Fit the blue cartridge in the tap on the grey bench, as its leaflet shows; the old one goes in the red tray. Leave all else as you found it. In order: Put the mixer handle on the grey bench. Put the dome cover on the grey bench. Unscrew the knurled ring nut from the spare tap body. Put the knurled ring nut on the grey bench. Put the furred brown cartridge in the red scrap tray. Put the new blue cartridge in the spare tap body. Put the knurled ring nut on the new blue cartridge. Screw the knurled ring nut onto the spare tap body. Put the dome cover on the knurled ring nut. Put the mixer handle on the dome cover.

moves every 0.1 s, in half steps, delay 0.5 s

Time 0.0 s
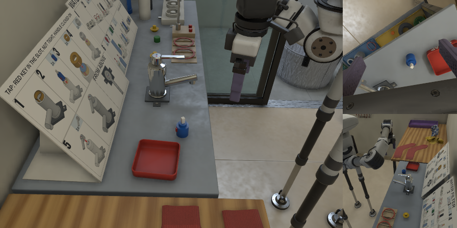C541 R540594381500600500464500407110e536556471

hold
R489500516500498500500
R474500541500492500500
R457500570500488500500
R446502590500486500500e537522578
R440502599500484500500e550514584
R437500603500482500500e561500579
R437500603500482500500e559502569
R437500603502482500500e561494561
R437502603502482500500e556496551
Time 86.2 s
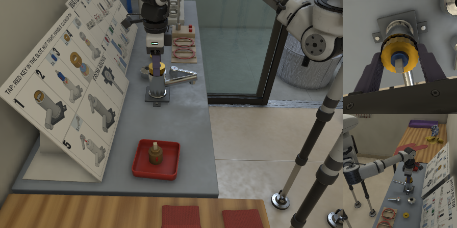C541 R489619437500600500510500599050e555562500

R500500496500576500500e498510502
R498500498500572500500
R498500500500548500500
hold
hold
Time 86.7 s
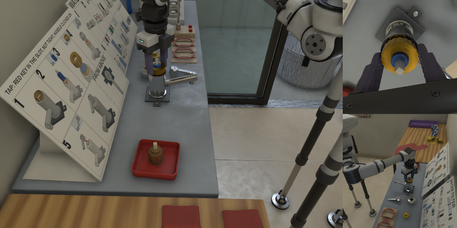C541 R489619437500600500569500572051e555561500

hold
R498500500500504500518
hold
hold
R498500500500502500500
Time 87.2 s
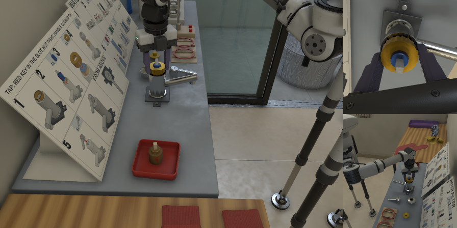C541 R489619436500600500592500540050e555562500

R500500500
hold
R500488500
R500468500e502494500
R500448500
R500438500
R500440506500476500512
R497454516500436500500
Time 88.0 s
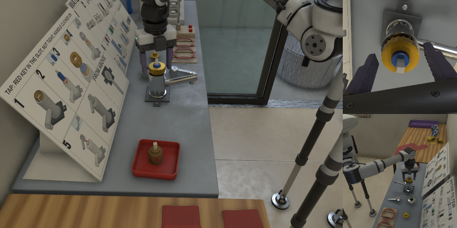C541 R489619436500600500592500538068e555561500

R495474528500404500500
R492488538500390500500
R494498542500386500500
R494504542500386500500
R492508542500386500500e507528516
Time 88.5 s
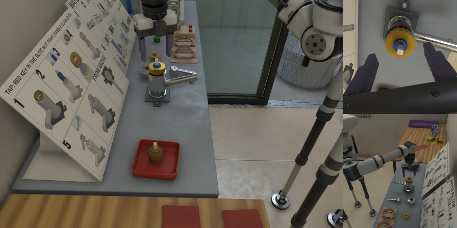C541 R489607437500600500590500543068e556557499

R492512542500384500500e513512515
R494516540500384500500e513512515
R494518538500386502500e517504515
R492520536500386502500e515508515
R492522534500386500500e511520515
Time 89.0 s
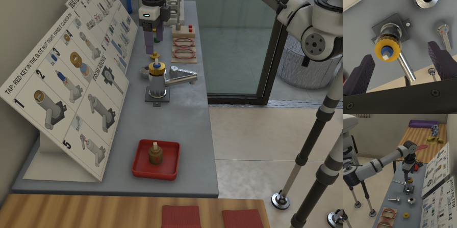C541 R487604446500600500519500598080e556564502

R494528534500386500500e509520512
R495532532500386500500e512510511
R497532528500384500500e510514510
R495532524500384500500
R497538522500386500500
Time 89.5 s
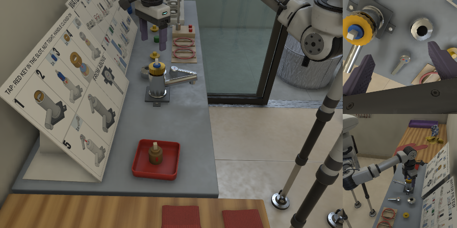C541 R486608456500600500426500567080e560567506

R497538518500386502500
R497540514500386502500
R498542510500386500500
R498540506500394500500
R500532504500410500500
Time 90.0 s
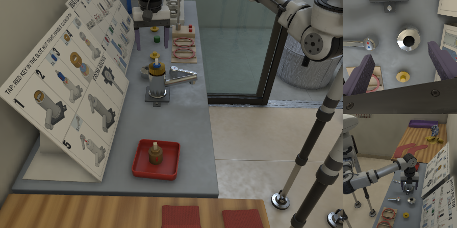C541 R484616463500600500404500472080e562573509

R500520502500440500500
R500510500500472500500
hold
hold
hold
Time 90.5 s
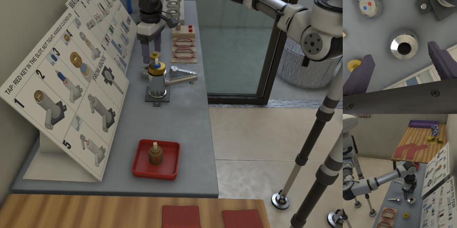C541 R484626467500600500471500404080e563582511

R494508500
R488520499
R480530499
R478536499
R486538499
R494538500
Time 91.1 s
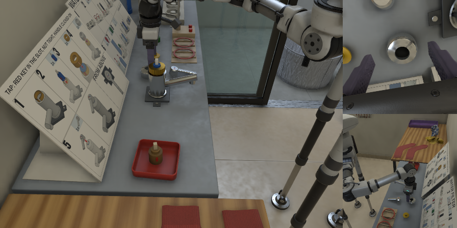C541 R484629467500600500498500400080e563584512

R500536500
R500532500
R500520500
hold
hold
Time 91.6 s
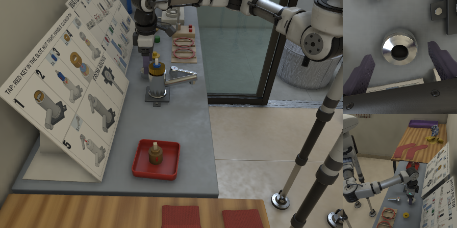C541 R480636467500600500498500400080e560587510

R500498500500500500462
hold
hold
hold
hold
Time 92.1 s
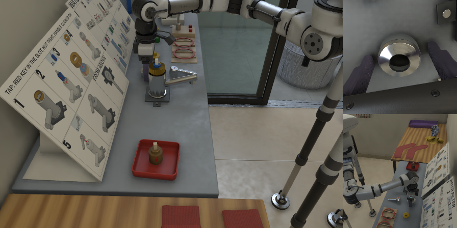C541 R480643467500600500498500400080e560591510

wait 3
R500490500
R500472500
R502442496
R504416490
R507396476
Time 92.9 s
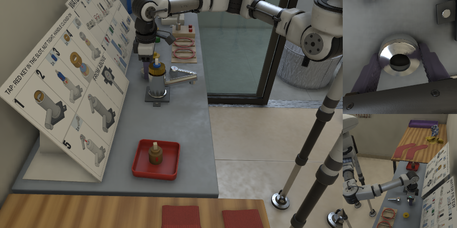C541 R480642467500600500498500400056e560590510

R512392462e493428484
R519398443502498500500e491420478
R523410429e489428473
R526428413
R528448405
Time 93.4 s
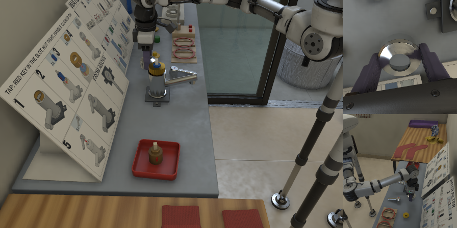C541 R480629466500600500498500400056e560585510

R526480415
R521506435
R512514464
R505508486
hold
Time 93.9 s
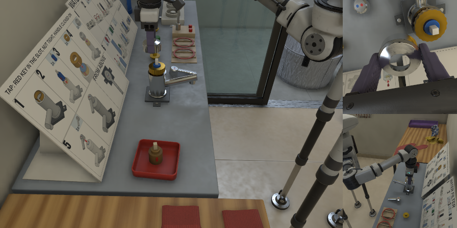C541 R485607451499600500498500400056e557568504

hold
R498502500
R498506502
R498518500
R500528500
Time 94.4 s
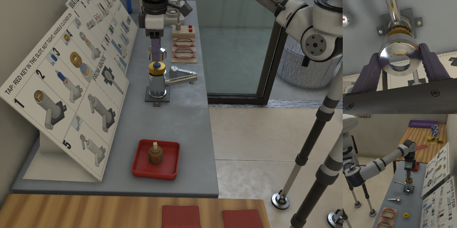C541 R489606436500600500498500400056e553566500

R500532500
R500532500
R500534500
R500534500
R500530500
R500526500
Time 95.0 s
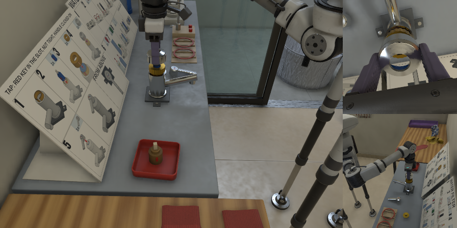C541 R489609436500600500498500400056e553567500

R500514500
hold
hold
R500504500500500500518
hold
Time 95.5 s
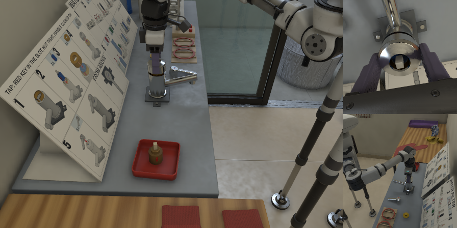C541 R489618437500600500498500400056e552571501

hold
hold
hold
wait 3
R500486500
R500466500
